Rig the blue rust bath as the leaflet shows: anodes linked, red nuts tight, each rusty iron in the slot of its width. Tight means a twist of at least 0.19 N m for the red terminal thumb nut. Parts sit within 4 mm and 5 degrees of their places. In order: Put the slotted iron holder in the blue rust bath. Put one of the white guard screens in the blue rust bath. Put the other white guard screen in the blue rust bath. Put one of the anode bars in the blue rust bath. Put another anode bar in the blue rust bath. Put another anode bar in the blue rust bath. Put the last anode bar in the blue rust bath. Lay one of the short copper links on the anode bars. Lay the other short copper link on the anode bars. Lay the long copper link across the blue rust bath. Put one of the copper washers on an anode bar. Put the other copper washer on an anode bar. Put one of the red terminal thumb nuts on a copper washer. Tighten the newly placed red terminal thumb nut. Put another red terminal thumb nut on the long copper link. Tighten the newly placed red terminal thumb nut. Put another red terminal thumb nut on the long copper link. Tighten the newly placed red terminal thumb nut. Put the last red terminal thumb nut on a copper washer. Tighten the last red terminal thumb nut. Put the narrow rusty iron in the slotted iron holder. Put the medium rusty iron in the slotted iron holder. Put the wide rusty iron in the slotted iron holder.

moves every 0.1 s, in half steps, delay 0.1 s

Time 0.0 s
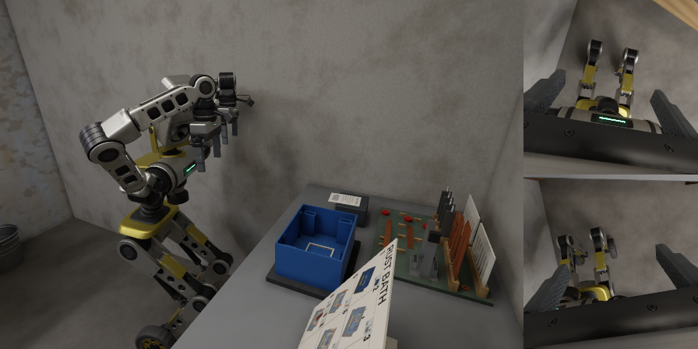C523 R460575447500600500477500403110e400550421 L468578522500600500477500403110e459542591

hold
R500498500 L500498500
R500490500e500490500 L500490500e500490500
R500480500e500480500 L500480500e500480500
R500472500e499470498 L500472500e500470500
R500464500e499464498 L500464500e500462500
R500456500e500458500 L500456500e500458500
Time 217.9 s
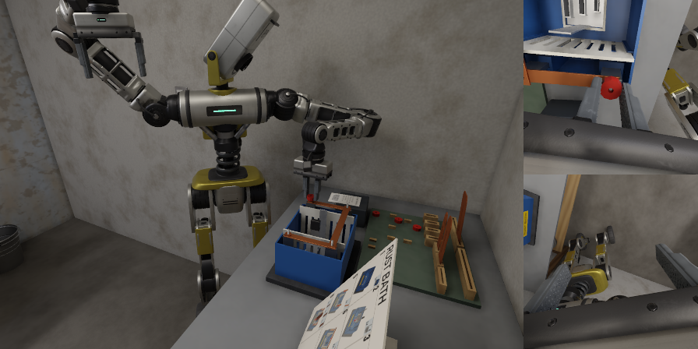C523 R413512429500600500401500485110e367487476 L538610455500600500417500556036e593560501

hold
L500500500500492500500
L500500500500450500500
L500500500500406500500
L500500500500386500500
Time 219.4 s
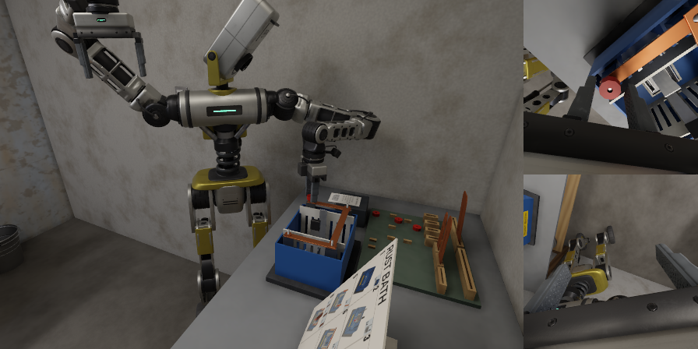C523 R413512429500600500401500485110e367487476 L538610455500600500530500404037e592562502

L500500500500380500500
L500500500500382500500
L500502500500382500500
L500500500500382500500
L500500500500382500500
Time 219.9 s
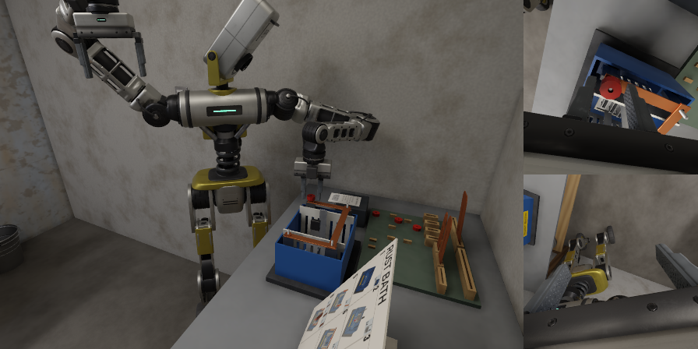C523 R413512429500600500401500485110e367487476 L538610455500600500599500485037e592564502

L500500500502382500500
L500500500502382500500
L500500500500382500500
L500500500500382500500
L500500500500382500500
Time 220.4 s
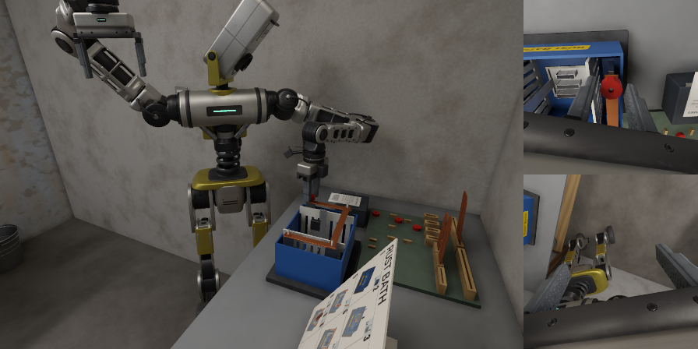C523 R413512429500600500401500485110e367487476 L538610455500600500558500582037e591566502

L500500500500384500500
L500500500500396500500
L500500500502414500463
L500500500502450500500
L500500500500482500500
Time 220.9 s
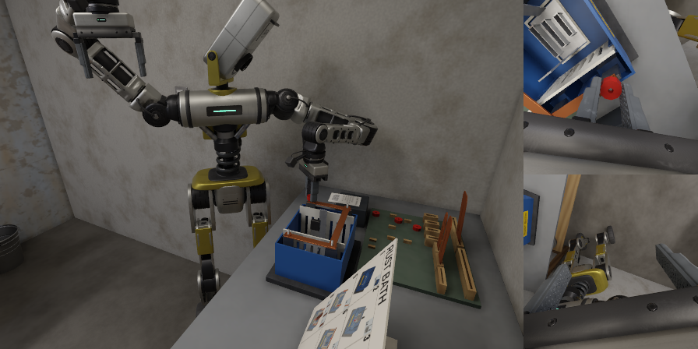C523 R413512429500600500401500485110e367487476 L538610455500600500469500595025e591568502

hold
hold
hold
L500500500500550500500
L500500500500600500500
L500500500500618500500
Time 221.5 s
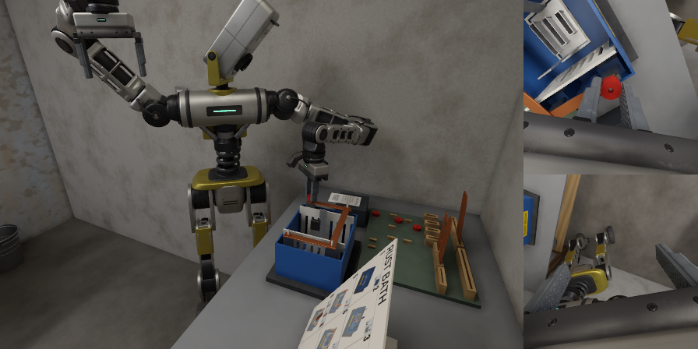C523 R413512429500600500401500485110e367487476 L538610455500600500480500598025e591568502

L500500500500618500500
L500500500500618500500
L500500500500618500500
L500500500500618500500
L500500500498618500500
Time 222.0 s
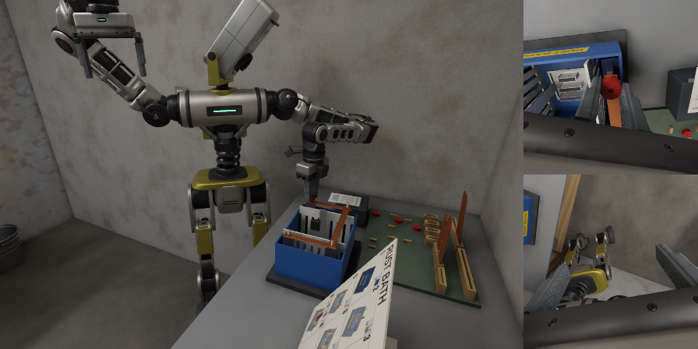C523 R413512429500600500401500485110e367487476 L538610455500600500579500562025e591566502

L500500500498618500500e504484501
L500500500500620500500
L500500500500620500500
L500500500500618500500
L500500500500618500500
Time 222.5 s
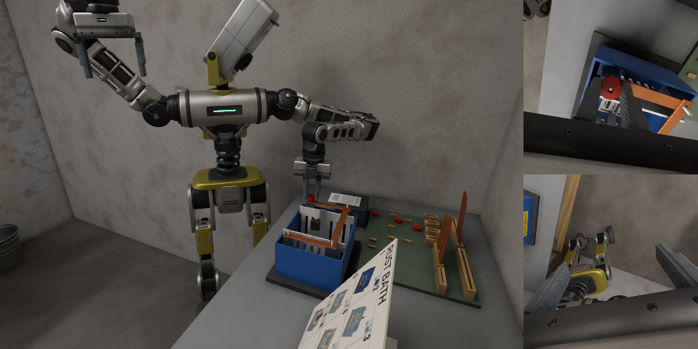C523 R413512429500600500401500485110e367487476 L538610455500600500590500457025e592563502

L500500500498618500500
L500500500498618500500
L500500500500618500500
L500500498500620500500
L500500498500620500500
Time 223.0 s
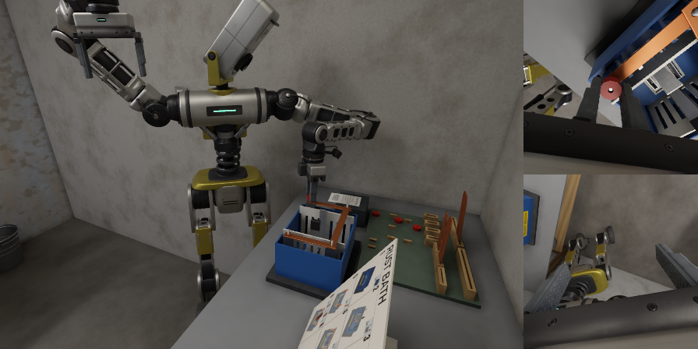C523 R413512429500600500401500485110e367487476 L538610455500600500502500400025e592562502

L500500500500618500500
L500500500498618500500
L500502500498618500500
L500502498500618500500
L500502498500618500500
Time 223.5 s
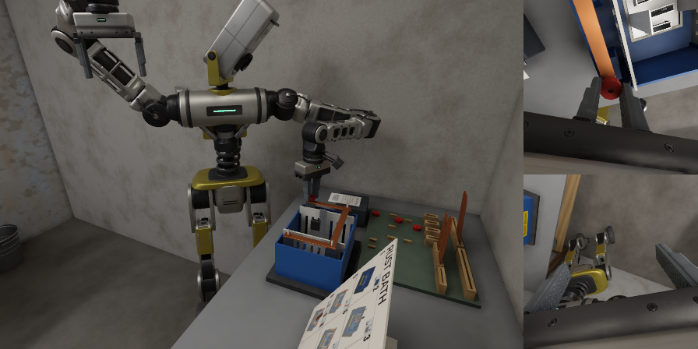C523 R413512429500600500401500485110e367487476 L538610455500600500411500455025e592561502

L500502498500616500500
L500500500498604500500
L500500500498586500500
L500500500500550500500
L500500498500518500512
